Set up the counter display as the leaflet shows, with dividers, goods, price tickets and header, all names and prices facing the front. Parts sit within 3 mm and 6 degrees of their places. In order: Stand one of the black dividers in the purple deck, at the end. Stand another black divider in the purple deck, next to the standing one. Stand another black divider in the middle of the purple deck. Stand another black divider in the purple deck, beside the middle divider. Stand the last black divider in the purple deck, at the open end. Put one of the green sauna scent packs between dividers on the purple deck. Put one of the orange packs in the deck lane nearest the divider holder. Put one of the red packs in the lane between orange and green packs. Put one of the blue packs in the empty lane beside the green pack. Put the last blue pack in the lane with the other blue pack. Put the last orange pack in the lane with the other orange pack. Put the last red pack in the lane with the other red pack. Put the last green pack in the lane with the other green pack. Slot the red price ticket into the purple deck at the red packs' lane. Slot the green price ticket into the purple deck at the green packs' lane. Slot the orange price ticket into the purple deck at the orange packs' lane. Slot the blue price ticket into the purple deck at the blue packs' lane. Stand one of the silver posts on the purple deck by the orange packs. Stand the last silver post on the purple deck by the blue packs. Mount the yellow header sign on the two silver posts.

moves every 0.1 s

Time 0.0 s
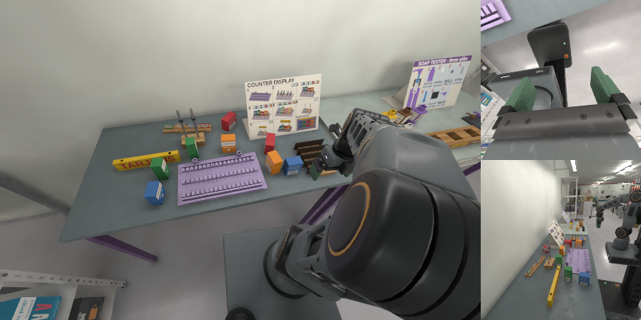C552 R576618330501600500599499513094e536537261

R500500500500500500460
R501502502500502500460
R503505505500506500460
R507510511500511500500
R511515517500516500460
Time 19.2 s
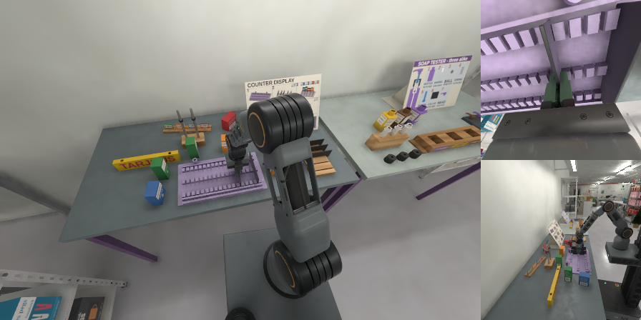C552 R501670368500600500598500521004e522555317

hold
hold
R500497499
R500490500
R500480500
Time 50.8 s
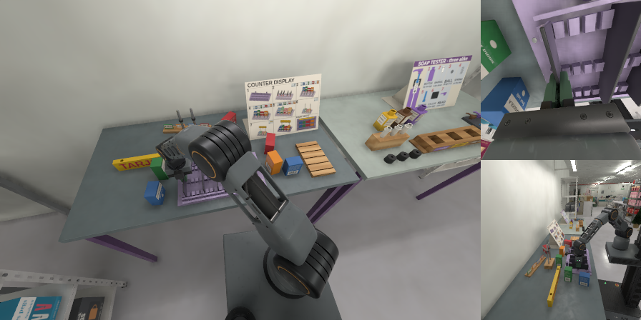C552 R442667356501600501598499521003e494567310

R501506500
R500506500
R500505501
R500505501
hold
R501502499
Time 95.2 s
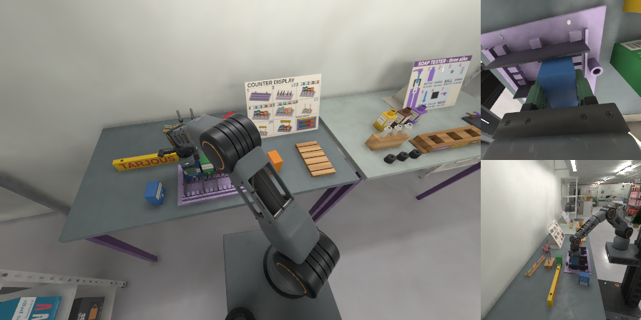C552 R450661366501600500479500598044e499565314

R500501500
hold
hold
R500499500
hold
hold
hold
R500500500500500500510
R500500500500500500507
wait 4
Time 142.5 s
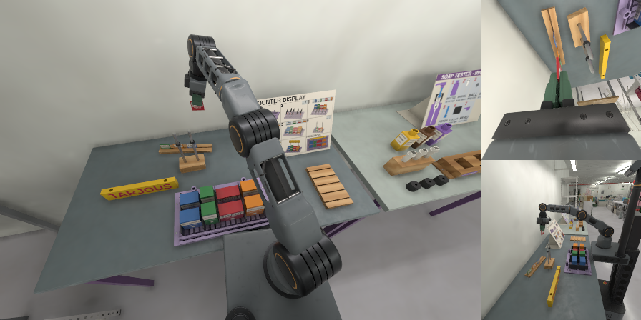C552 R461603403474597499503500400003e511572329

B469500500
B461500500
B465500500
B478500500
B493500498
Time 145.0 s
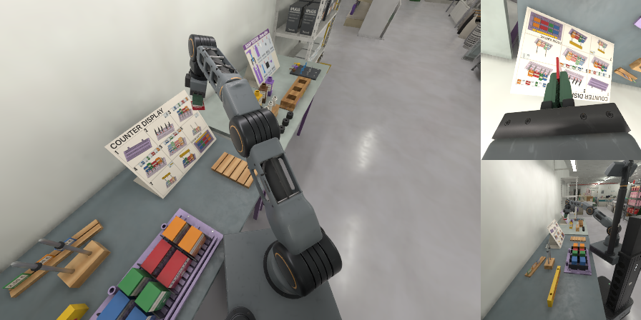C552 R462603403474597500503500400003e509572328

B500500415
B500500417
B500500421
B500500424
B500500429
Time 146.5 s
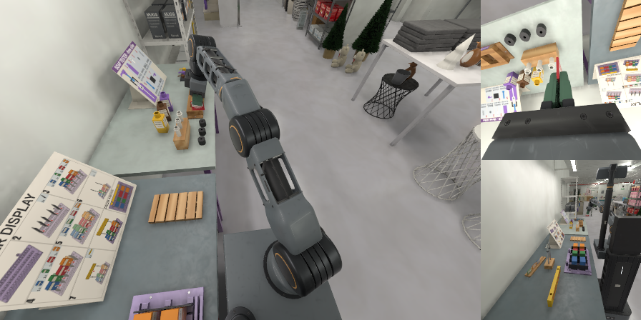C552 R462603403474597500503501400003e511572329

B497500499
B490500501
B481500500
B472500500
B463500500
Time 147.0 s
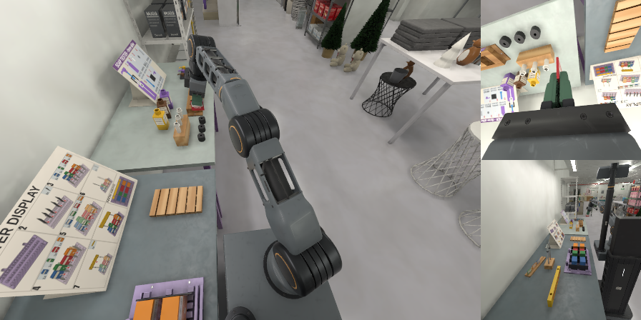C552 R461603403474597500503500400003e511572330

B456500500
B449500500
B442500500
B436500500
B433500500
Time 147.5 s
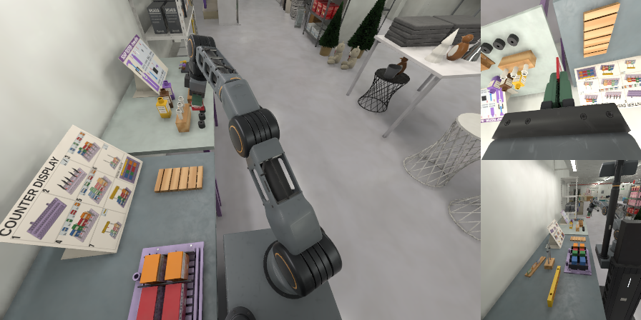C552 R461603403474597500503501400003e511572332

B430500500
B429500500
B427500500
B428500500
B431500500
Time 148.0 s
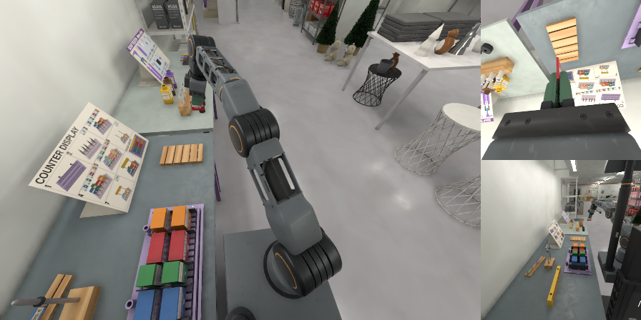C552 R461603403474597500503501400003e511572329

R500500501 B434500500
B438500500
B443500500
B451500500
B457500500
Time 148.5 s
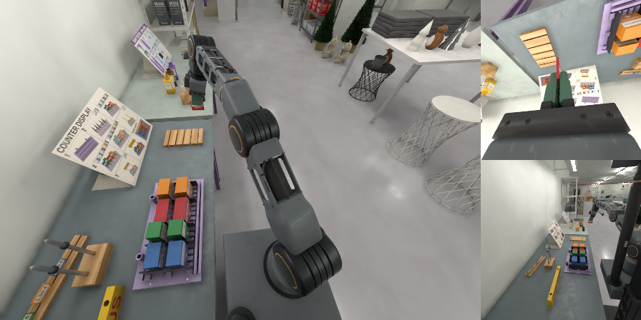C552 R461603403474597500503501400003e511572331

B465500500
B473500500
B483500500
B492500500
B498500503
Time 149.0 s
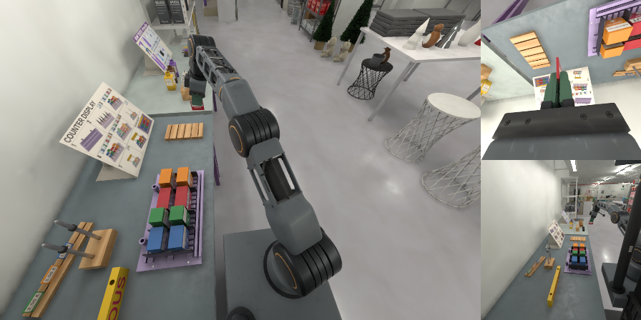C552 R461603403474597500503501400003e511572329

B501500508
B501500516
B500500524
R499500499 B500500532
B500500539
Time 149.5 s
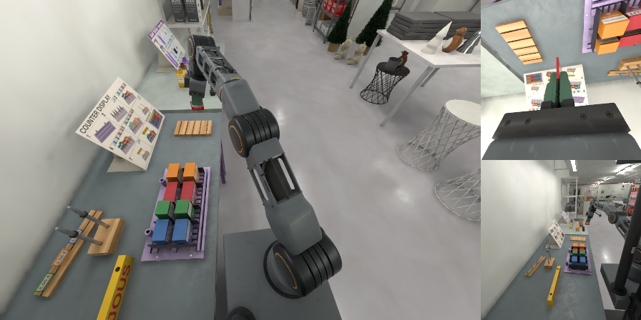C552 R461603403474597500503501400003e512572329

B500500545
B500500550
R499499499 B500500555
B500500561
R499500499500499500500 B500500567
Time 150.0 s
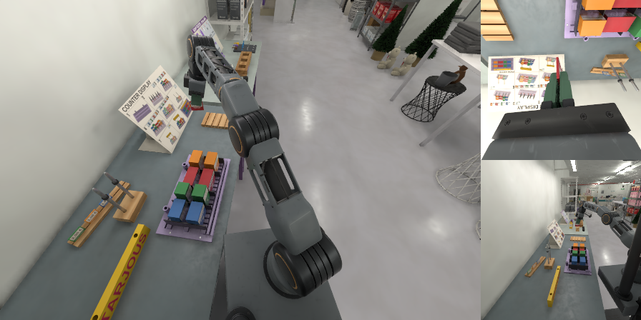C552 R461603403474597500503501400003e511572329

B500500572
B500500576
B500500579
B500500582
B500500585
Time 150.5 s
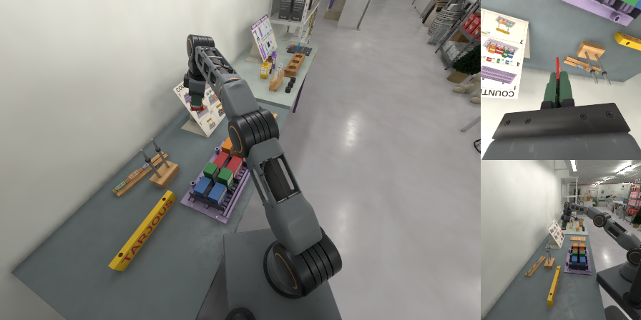C552 R461603403474597499504500400003e513572330

B500500587
B500500588
B500500587
B500500587
B500500587
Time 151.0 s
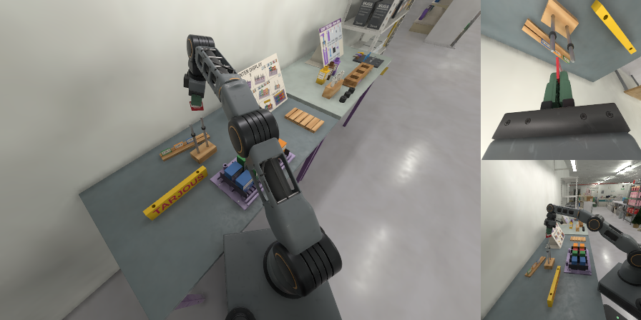C552 R461603403474597499504501400003e513572330

B500500586
B500500584
B500500581
B500500577
B500500574
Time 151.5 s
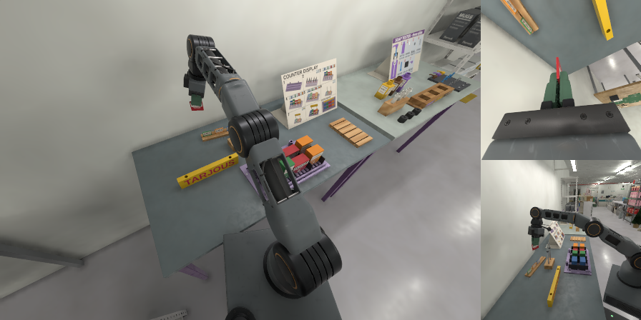C552 R461603403474597499504501400003e511572329

B500500569
B500500564
B500500559
B500500554
B500500548
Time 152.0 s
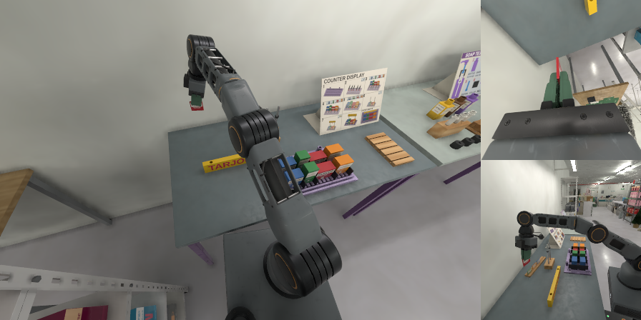C552 R461603403474597499504501400003e512572329

R501500501 B500500541
B500500534
B500500527
R501500500 B500500520
B500500513
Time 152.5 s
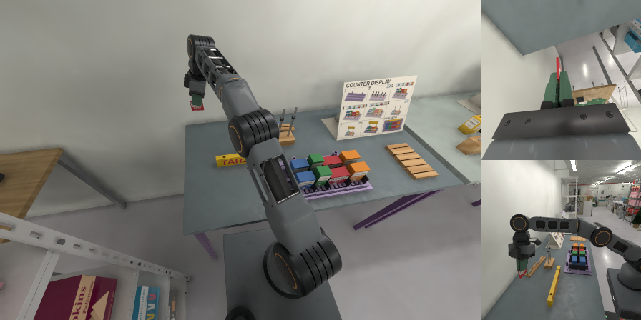C552 R461603403474597499504501400003e511572329

R502499501500501500500
B508500501
R500500500 B523500499
B539500499
B547500499
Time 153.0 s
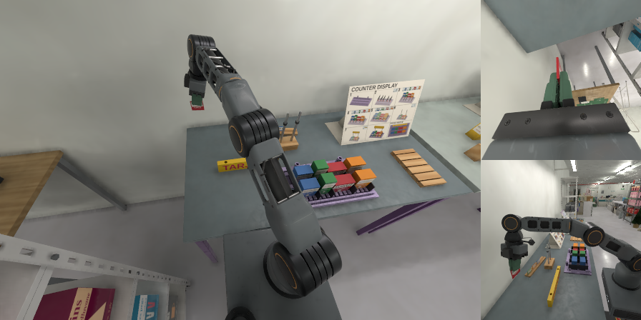C552 R461603403474597500503501400003e511572329

B544500500
R501499499 B533500500
B517500500
hold
hold
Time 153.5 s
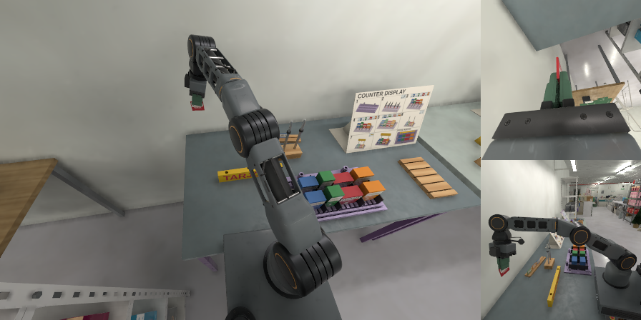C552 R461603403474597500503501400003e511572329

hold
hold
hold
hold
R507501497
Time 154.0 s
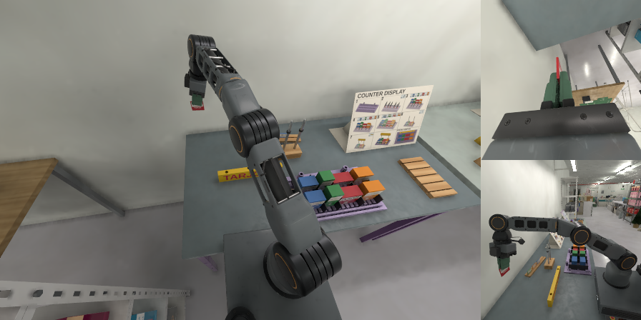C552 R462603403474597500503501400003e511572329

R515503492
R529504484
R541506478500499500500
R551508473
R556510470500498499500
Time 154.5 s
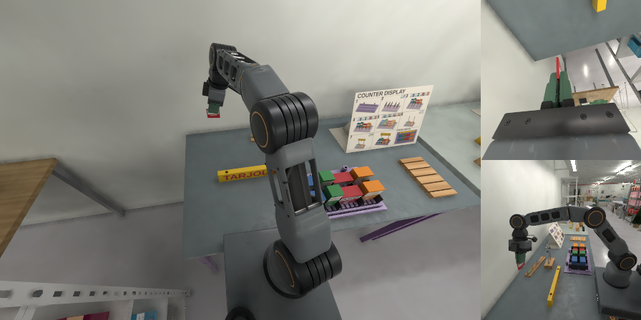C552 R481606393474596500505501400003e523553315

R558511468
R558510468499499499500
R558510469499499500500
R558511469499498499500
R558510469499498499500
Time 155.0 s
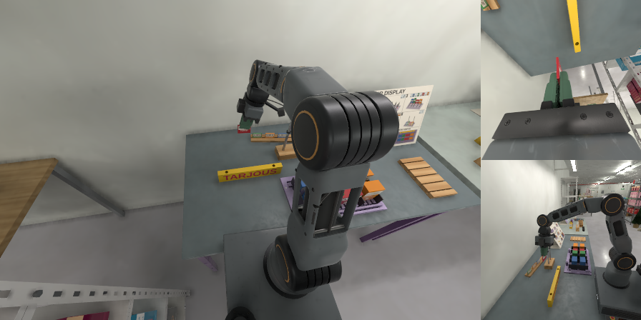C552 R511611376474597499508501400003e536541297

R558510469
R558510469499499499500
R558510469499498499500
R558510469
R558510470499498500500
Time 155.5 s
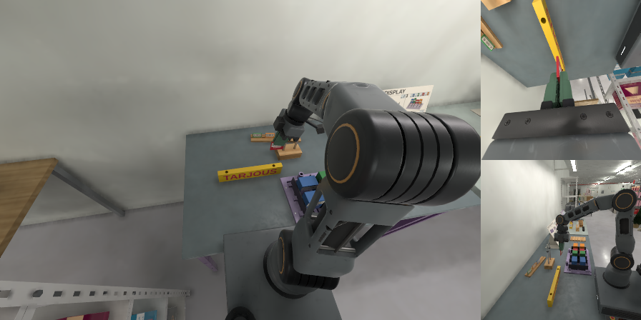C552 R542616360474597498510501400003e543537283

R558510470
R558510470500499499500
R558510469500499499500
R558510470499498499500
R559510470
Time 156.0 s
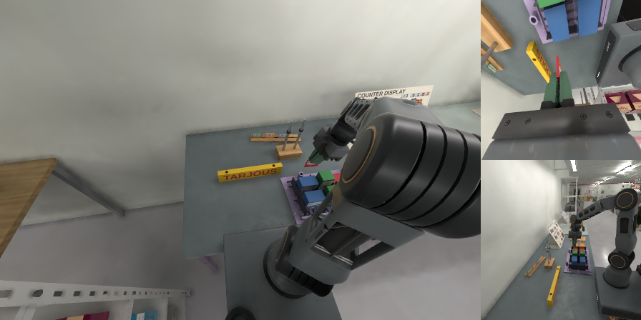C552 R572621344474597498513501401003e545537278

R559510470499498499500
R559510470
R559510470499498499500
R559510470
R558511470
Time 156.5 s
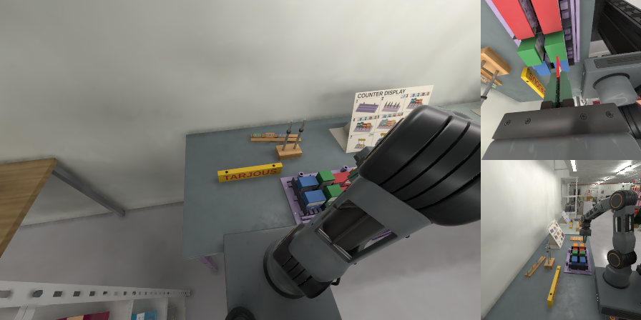C552 R602626327475597497515501401003e554538281

R550519475499499499500
R539529481
R523538489
R511544495
R504548499
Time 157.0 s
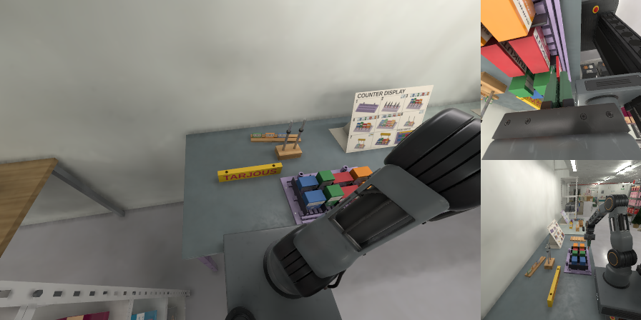C552 R616644320475597496516500401003e569543287

R502547500
R501539500
R500529500
R500517500
R500508500
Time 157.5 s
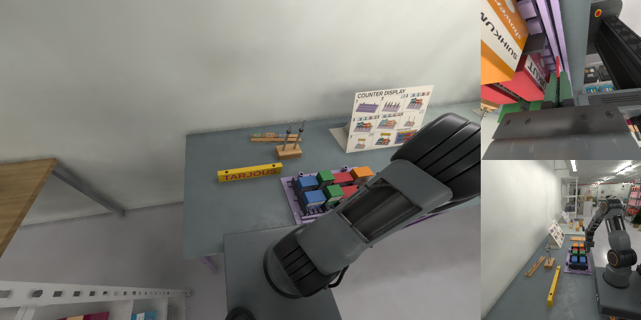C552 R616660320476597496516500401003e578549292

R500503500
R500502500
hold
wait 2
R501500500
R502502499500499501500
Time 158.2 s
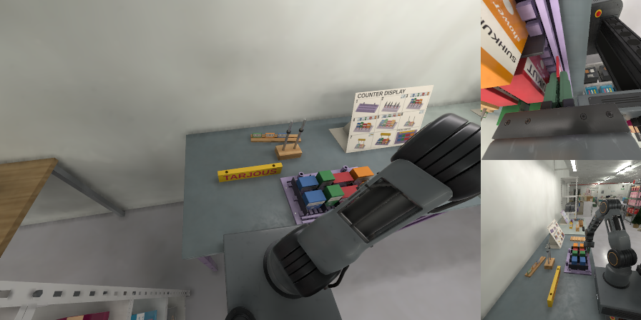C552 R616661320476597496516500401003e579549293

R502504498
R502505497
R501505498501500500500
R500505499
R500505501
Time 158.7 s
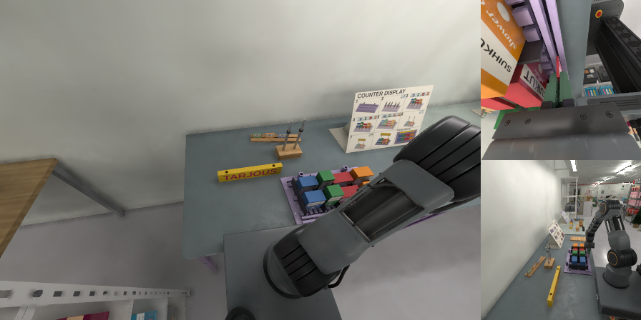C552 R617663319475597496517501401003e581551293

R500505502
R500505502
R500505501
R500505501
R500506501
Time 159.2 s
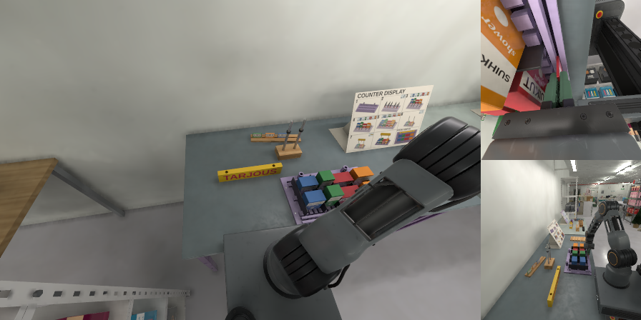C552 R617666319475597496517501401003e582552294

R500506500
R500505500
R500503500
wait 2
R500500500500500500500
hold
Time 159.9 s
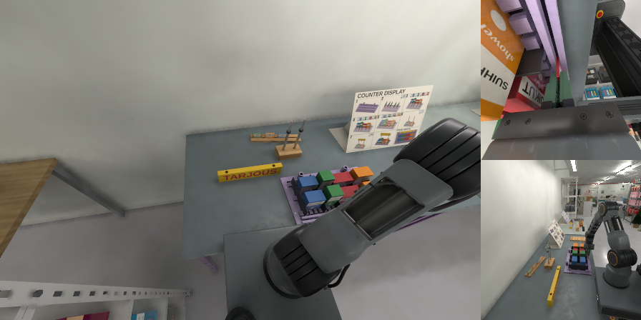C552 R617667319474597496517501401003e583553295

hold
hold
R500500500500500500510
R500500500500500500509
hold
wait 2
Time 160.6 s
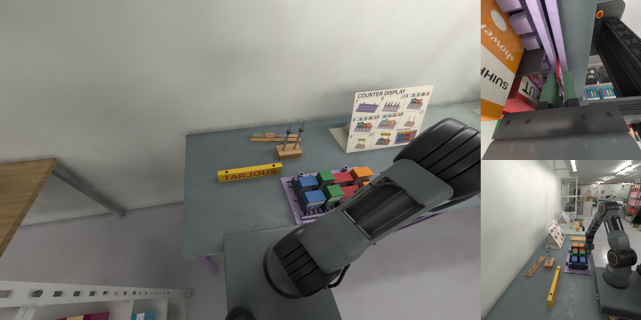C552 R617668319474597496517501401012e583553295

hold
R500498500
R499492500
R499482500
R499465500
R499450500500499499540
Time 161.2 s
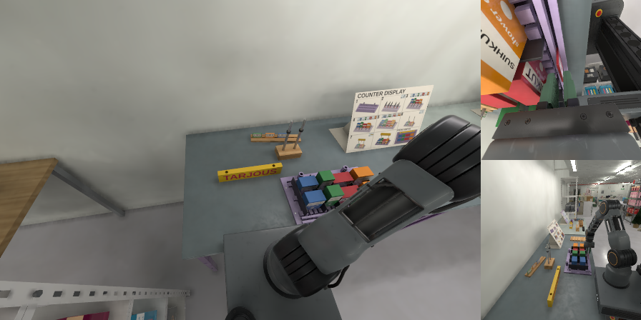C552 R617662319474597496517501401012e579549292

R497442501500499499540
R491446504500498500540
R479462510500494499540
R466480517500490498540
R453496523501486497539
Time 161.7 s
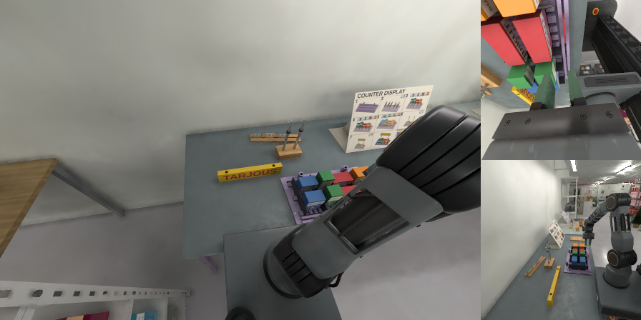C552 R609637323478597495525500403029e562540285

R445507527501484497500
R442511528501482497500
R442512529502482497500
R443511531503482497500
R444511533503483497500
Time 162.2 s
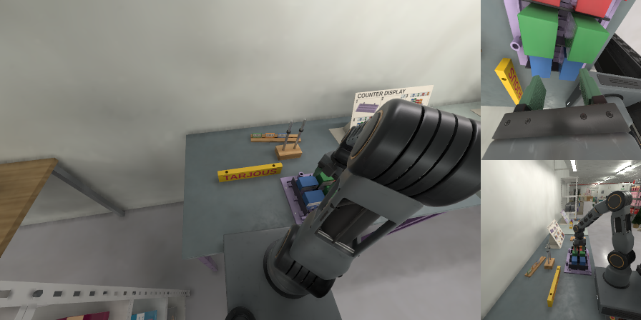C552 R582641337486599491551500414059e551538286

R446512537503482497500
R449512541503482498500
R453512546504481498500
R457512550504481498500
R461512554504481498500
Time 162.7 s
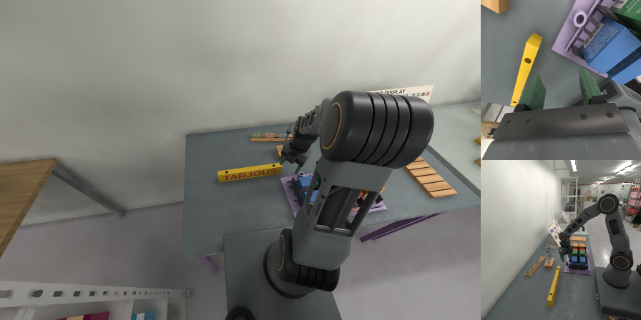C552 R556647358494600493577500436059e546542300

R465512558504482498500
R471512560505482498500
R475511562505482499500
R478511565505482499500
R480511566505482499500
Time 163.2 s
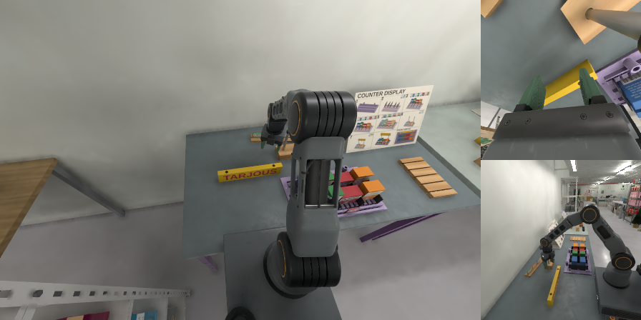C552 R538653392499600500594500467059e540555321

R480512566505483499500
R481511564505483499500
R483511559504484500500
R486511549504487500500
R491515532503492500500
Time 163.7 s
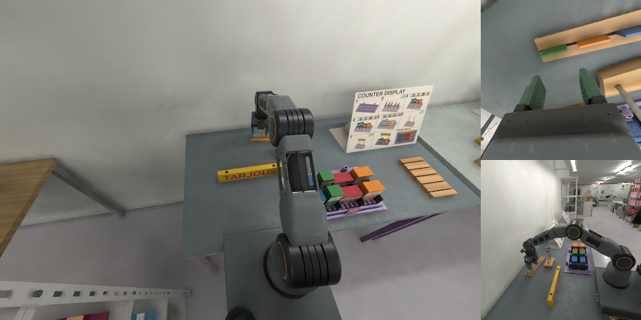C552 R529659422500600506600500495059e535579339

R496516517502496500500
R499511507
R500505503
hold
R501501500
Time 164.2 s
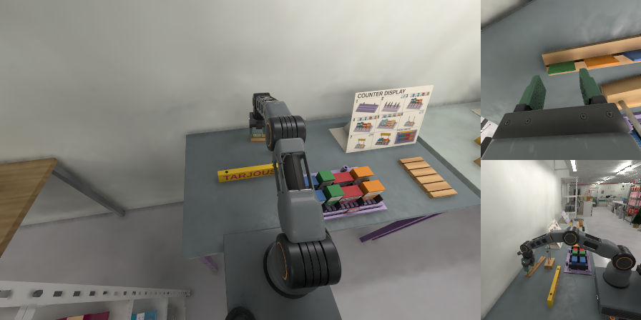C552 R528663427500600508600500499059e534586343

hold
hold
hold
R501504499500499500500
R502508498
R501512498
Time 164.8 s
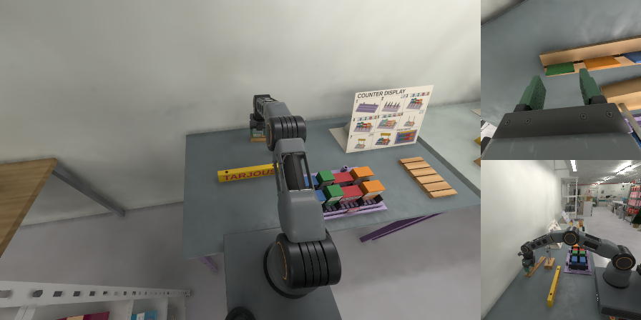C552 R528666426500600508600500500059e535586343

R500514499
R500515499499500499500
R500513500
R500509500500500500500
R500505500
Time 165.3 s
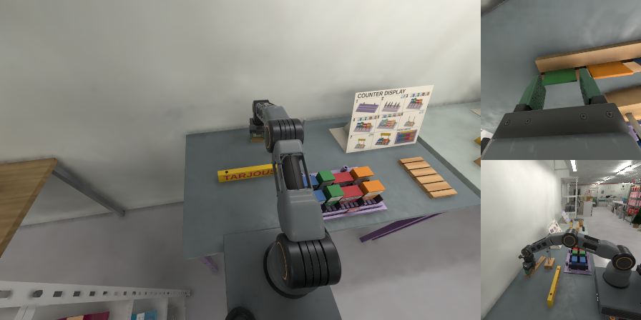C552 R528672426500600507600500500059e534589344

hold
hold
R500500500500500500486
hold
hold
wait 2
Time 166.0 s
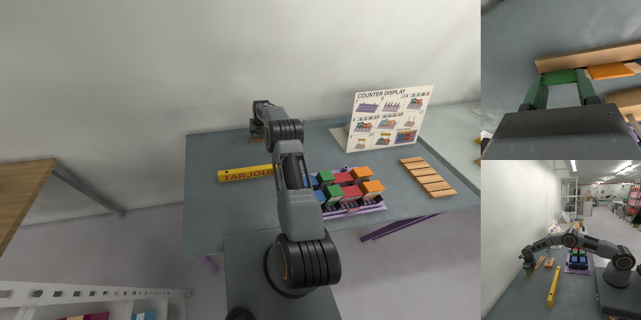C552 R528672426500600507600500500050e534589344

hold
hold
R500500500500500500495
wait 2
R500492500
R500482500
R500466500
R501455498
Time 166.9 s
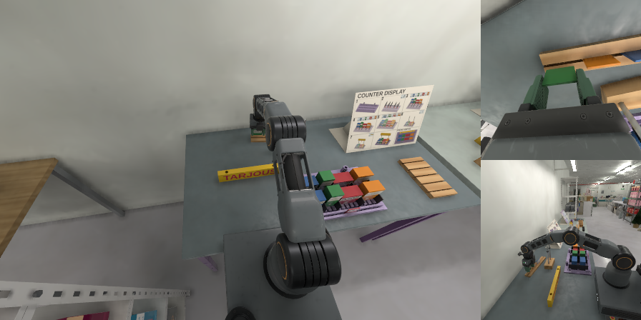C552 R528662426500600507600500500050e534585343

R504451489
R508456478500499500500
R513468462500498500500
R518482448
R521490440499498500500
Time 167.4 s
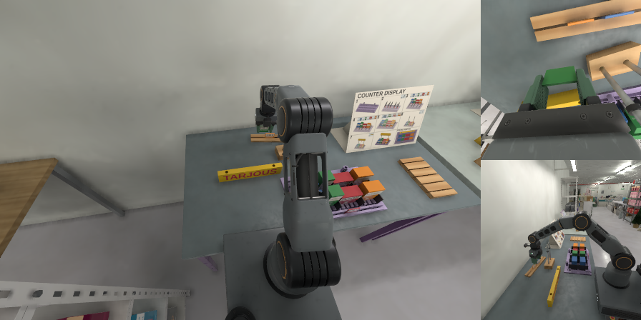C552 R533645411500600508600500502050e538563329

R522492438499498500500
R522493439499497500500
R523494439
R526494440499498500500
R528494441500497500500
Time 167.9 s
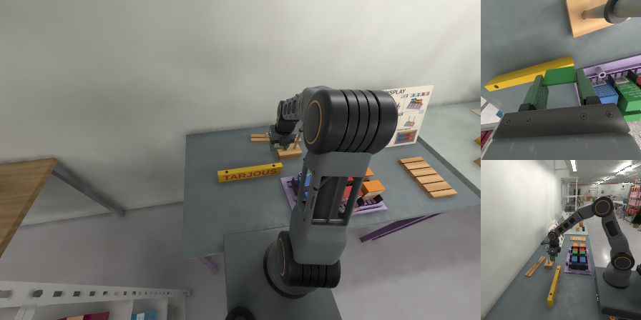C552 R545641380499600508600500506050e543544305

R531493442
R533493444499498499500
R536493446499497499500
R538493448
R540493449499498500500
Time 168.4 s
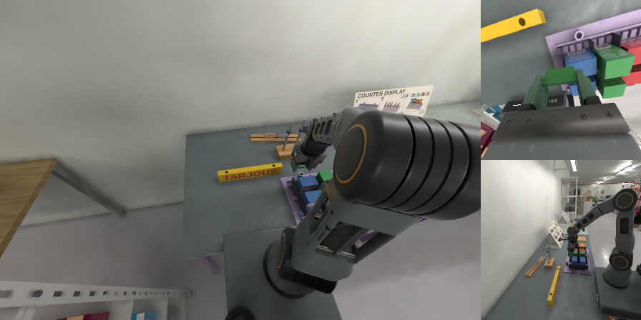C552 R565637348499600508599500511050e544537280

R543493451499497500500
R544493454
R546493454500498499500
R546494454500497499500
R545496456499497499500
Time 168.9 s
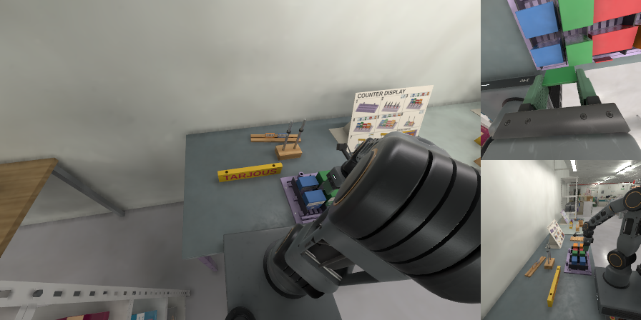C552 R588633323498600508599500516050e540536268

R537507464
R528520473499499499500
R517534484
R509542493
R504546499
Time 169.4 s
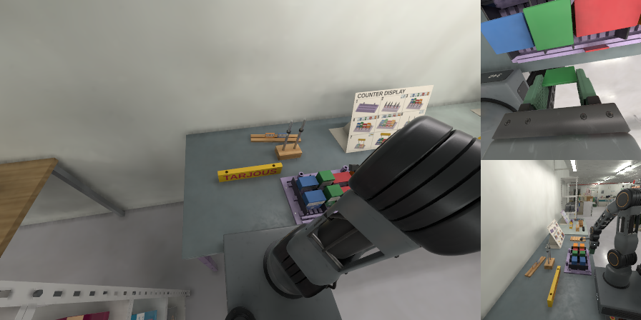C552 R598648313499600507599500517050e548537275

R501545500
R500536500
R500526500
R500515500
R500508500
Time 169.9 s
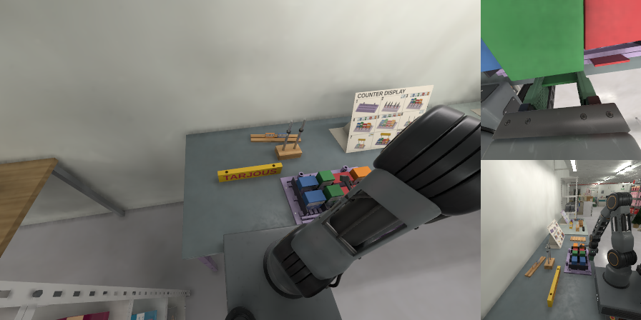C552 R598663313499600507599500517050e562540284

R500503500
R501502500
hold
hold
hold
R499500500
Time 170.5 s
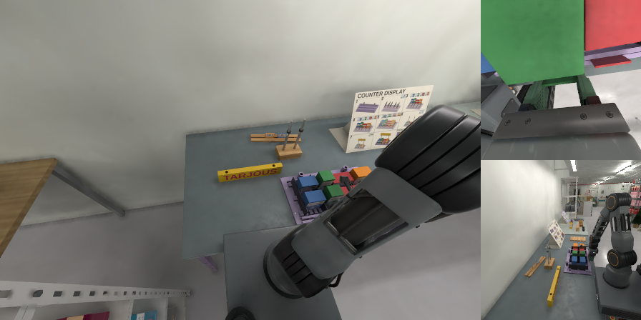C552 R598664313499600507599500517050e563541285

R499501500
R499502501499500500500
R499504501
R500505501
R500506502
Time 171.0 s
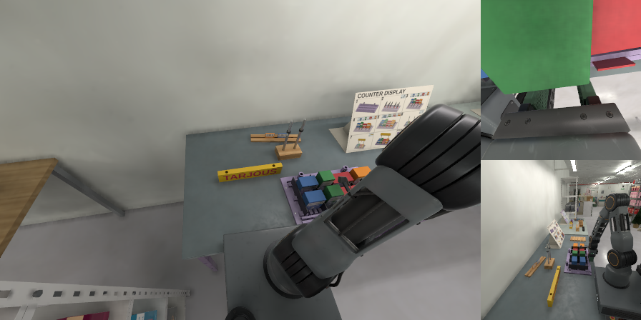C552 R598666313499600506599500517050e564541286

R500505503
R499505502
R499505501
R500505500
R500505500
